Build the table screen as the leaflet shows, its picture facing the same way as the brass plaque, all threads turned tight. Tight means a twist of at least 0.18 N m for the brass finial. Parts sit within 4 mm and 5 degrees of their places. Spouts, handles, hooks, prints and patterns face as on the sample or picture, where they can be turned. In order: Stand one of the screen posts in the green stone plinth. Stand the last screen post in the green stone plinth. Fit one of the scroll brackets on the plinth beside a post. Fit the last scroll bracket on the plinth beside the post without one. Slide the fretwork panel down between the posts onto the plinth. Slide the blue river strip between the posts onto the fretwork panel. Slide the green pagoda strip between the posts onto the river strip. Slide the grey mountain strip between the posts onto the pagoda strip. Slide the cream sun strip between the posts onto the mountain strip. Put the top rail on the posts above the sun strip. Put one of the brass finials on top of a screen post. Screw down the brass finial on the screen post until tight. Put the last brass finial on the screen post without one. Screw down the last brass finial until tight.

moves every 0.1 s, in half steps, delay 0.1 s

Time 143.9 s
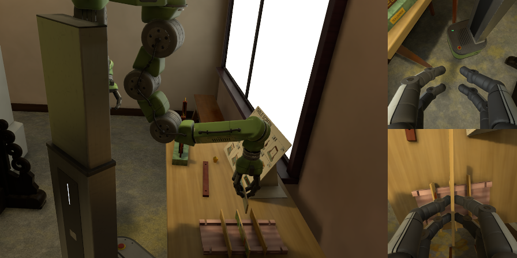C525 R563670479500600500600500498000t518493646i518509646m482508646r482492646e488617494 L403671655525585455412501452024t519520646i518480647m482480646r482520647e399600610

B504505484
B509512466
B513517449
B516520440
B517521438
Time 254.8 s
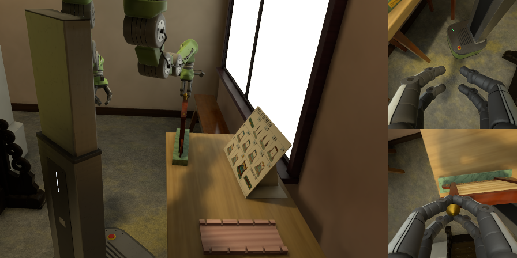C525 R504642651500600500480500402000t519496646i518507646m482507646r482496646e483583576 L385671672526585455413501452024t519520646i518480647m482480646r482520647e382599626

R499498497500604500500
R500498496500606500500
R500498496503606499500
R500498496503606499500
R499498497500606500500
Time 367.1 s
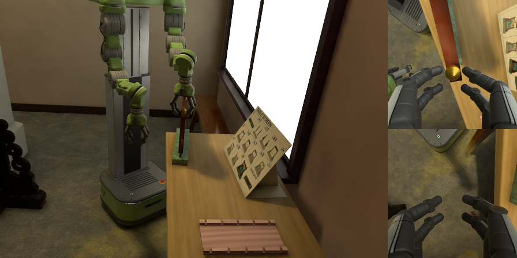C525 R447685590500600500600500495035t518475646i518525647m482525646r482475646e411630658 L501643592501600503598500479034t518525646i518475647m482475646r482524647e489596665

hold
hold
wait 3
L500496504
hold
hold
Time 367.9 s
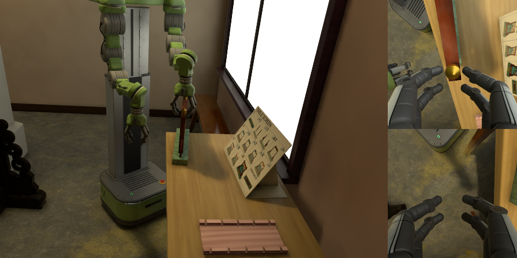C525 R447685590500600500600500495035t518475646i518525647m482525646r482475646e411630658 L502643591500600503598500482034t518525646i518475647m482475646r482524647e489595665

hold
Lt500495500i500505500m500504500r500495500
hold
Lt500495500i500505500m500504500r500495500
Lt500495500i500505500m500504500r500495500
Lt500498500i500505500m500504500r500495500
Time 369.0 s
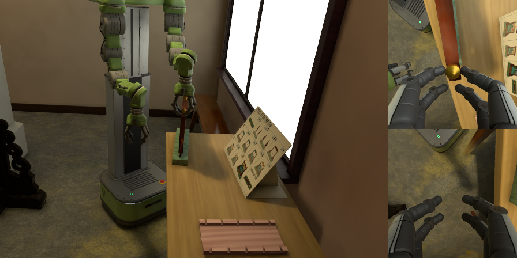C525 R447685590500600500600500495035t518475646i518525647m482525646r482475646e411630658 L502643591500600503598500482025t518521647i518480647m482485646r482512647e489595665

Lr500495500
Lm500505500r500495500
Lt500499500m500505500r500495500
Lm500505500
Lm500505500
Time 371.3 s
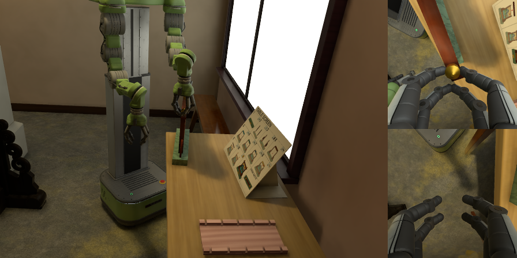C525 R447685590500600500600500495035t518475646i518525647m482525646r482475646e411630658 L501643592501600502590500457019t519517646i518482646m482494645r482503646e489596666

L493498508500540500500
L496498507501534498500
L496498507501526498500
L499498506500514500500
L500498504
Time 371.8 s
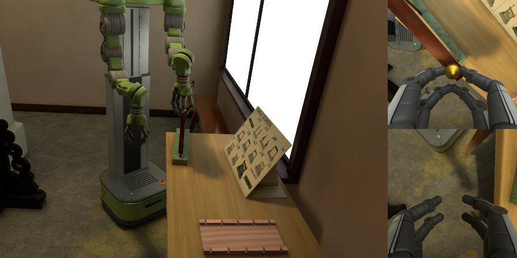C525 R447685590500600500600500495035t518475646i518525647m482525646r482475646e411630658 L499643592502600502572500431019t519517646i518482646m482494645r482503646e488596667

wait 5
L500500504
Li501536480
Li501536480
Li501536480
Li501535480
L500500504500508500500i502535480
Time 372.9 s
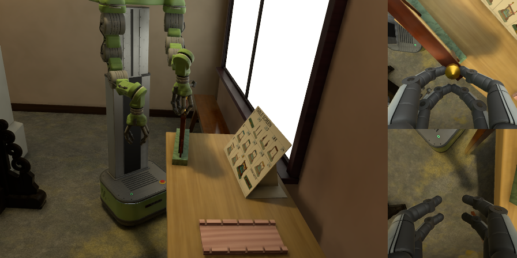C525 R447685590500600500600500495035t518475646i518525647m482525646r482475646e411630658 L499643593502600502571500430019t519517646i518482645m482494645r482503646e488596667

L500500504500512500500i502535480
L497500505500518500500i502535480
L497500505500522500500i502536480
L499500506500520500500i502536480
L499500506500516500500t498475488i502536480
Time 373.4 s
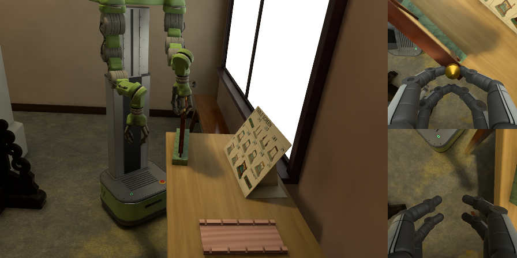C525 R447685590500600500600500495035t518475646i518525647m482525646r482475646e411630658 L499643593502600502563500422019t520517646i518482645m482494645r482503646e487596667

Li502535480
Li502535480
Li502535480
Li502535480
L500500504499504502500i503535480
L500500504499508502500i503535480
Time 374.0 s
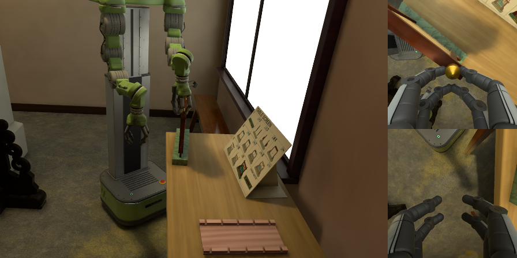C525 R447685590500600500600500495035t518475646i518525647m482525646r482475646e411630658 L499643593503600502558500419019t519517646i518483645m482494645r482503646e487596667

L500500504500512500500i503535480
L499500506500518500500i503535480
L497500505500522500500i503536480
L499500506500522500500i503535480
L499500506500516500500i503536480
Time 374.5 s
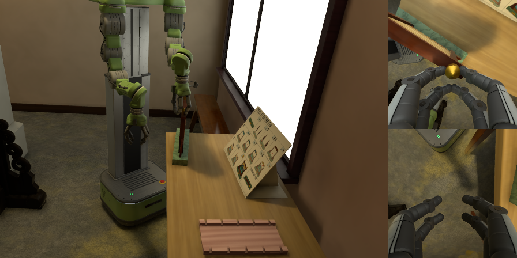C525 R447685590500600500600500495035t518475646i518525647m482525646r482475646e411630658 L498643593503600501549500413019t519517646i518482645m482494645r482503646e487596668

L500500504500510500500i503535480
Li503535480
Li503535480
Li503536480
Li503535480
L500500504499508502500i504535480
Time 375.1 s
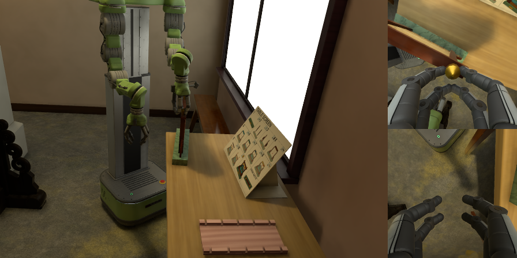C525 R447685590500600500600500495035t518475646i518525647m482525646r482475646e411630658 L498643594503600501543500410019t519517646i518483645m482494645r482503646e487596668

L500500504499512502500i504535480
L499500506500518500500i504536480
L499500506500524500500i504536480
L499500506500522500500i504536480
L499500506500516500500i504536480
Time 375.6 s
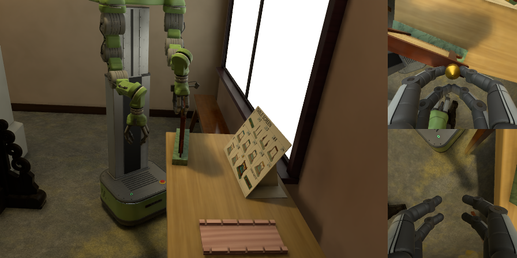C525 R447685590500600500600500495035t518475646i518525647m482525646r482475646e411630658 L498643594503600501531500405019t520517646i518482645m482494645r482503646e487597669

L500500504500510500500i504535480
Li504535480
Li504535480
Li504535480
Li505535480
L501500503500498500500i505535480
L501500503499494502500i505535480
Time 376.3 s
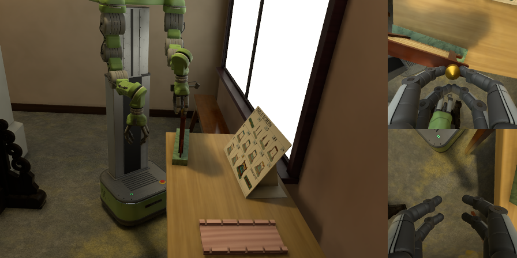C525 R447685590500600500600500495035t518475646i518525647m482525646r482475646e411630658 L498643595503600501527500404019t520517646i518483645m482494645r482503646e487597669

L502500501499488502500i505535480
L502500501500484500500i505535480
L502500501500484500500i505535480
L500500500500488500500i505535480
L501500503i505536480
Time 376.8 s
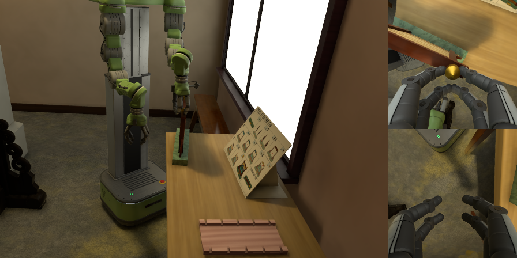C525 R447685590500600500600500495035t518475646i518525647m482525646r482475646e411630658 L498643594503600501539500408019t519517646i518482645m482494645r482503646e487597669

Li505536480
Li505536480
Li505536480
Lt499481492i503528487m500526484r500473483
Lt500493498i502510497m500510496r500490496
Lt500501500i500499500m500499500r500501500
Lt500501500m500499500
Lt500502500i500499500m500499500r500501500
Lt500502500i500498500m500499500r500501500
Lt500506500i500495500m500493500r500507500
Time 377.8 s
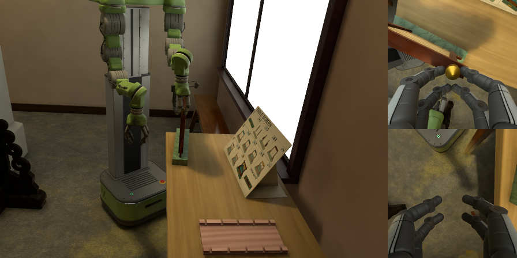C525 R447685590500600500600500495035t518475646i518525647m482525646r482475646e411630658 L498643594503600501540500408024t519520646i518480646m482491646r482506647e487597669

Lt500507500i500492501m500486500r500513500
Lt500505500i500495501r500516500
Lt500501500i500499500
Lm500494500r500508500
L501490503t500498500i500501500
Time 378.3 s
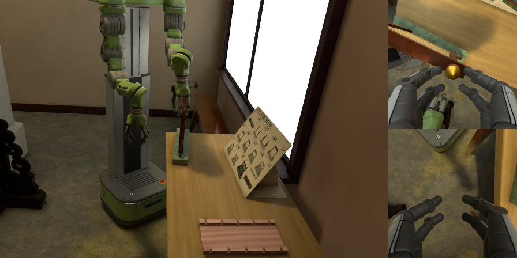C525 R447685590500600500600500495035t518475646i518525647m482525646r482475646e411630658 L498644594503600501540500408037t519527646i518474646m482478646r482522647e487597669

L501478503
L500462504
L500454504r500501500
L500460504
L500472504
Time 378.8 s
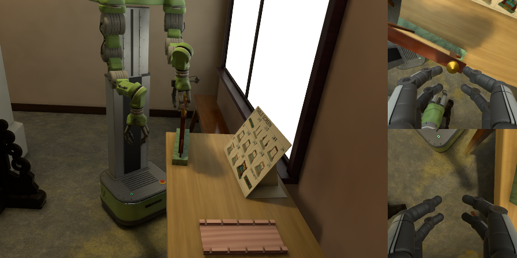C525 R447685590500600500600500495035t518475646i518525647m482525646r482475646e411630658 L498636594503600501540499408034t519525646i518475646m482475646r482525647e487593668

L501484503
hold
hold
hold
L490494506
L477490508
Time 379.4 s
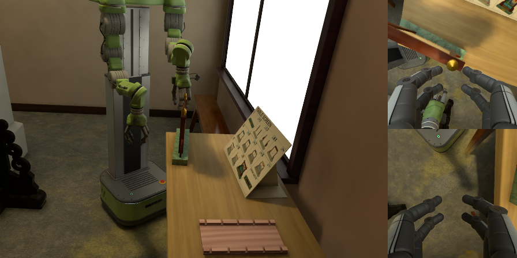C525 R447685590500600500600500495035t518475646i518525647m482525646r482475646e411630658 L499634594503600501540500408034t519525646i518475646m482475646r482525647e487591668

L456488506
L439486503
L430488503
L432494504
L447498505
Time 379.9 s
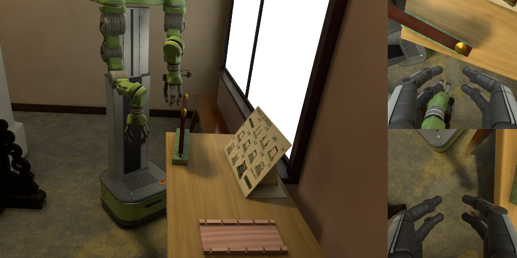C525 R447685590500600500600500495035t518475646i518525647m482525646r482475646e411630658 L486631594503600501540499408034t519525646i518475646m482475646r482525647e481590668

L467498507
hold
hold
L501498503
hold
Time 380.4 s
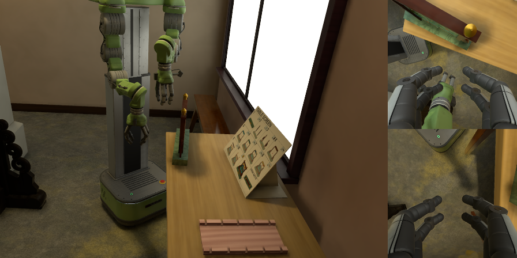C525 R447685590500600500600500495035t518475646i518525647m482525646r482475646e411630658 L478631595503600501540500408034t519525646i518475646m482475646r482525647e477591668

L500498504
hold
hold
hold
hold
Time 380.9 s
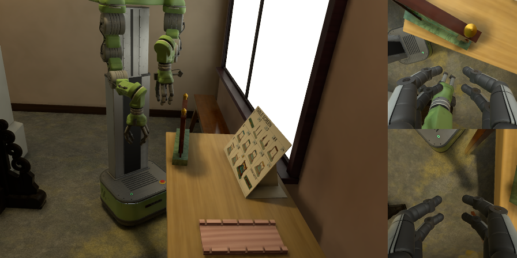C525 R447685590500600500600500495035t518475646i518525647m482525646r482475646e411630658 L478631595503600501540500408034t519525646i518475646m482475646r482525647e477591668

hold
hold
hold
hold
hold
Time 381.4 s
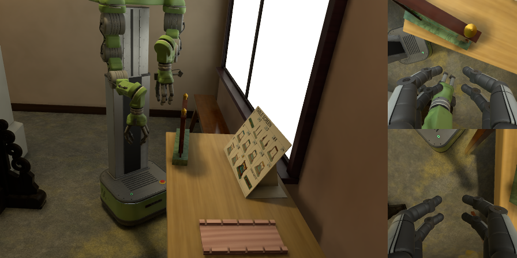C525 R447685590500600500600500495035t518475646i518525647m482525646r482475646e411630658 L478631595503600501540500408034t519525646i518475646m482475646r482525647e477591668

done
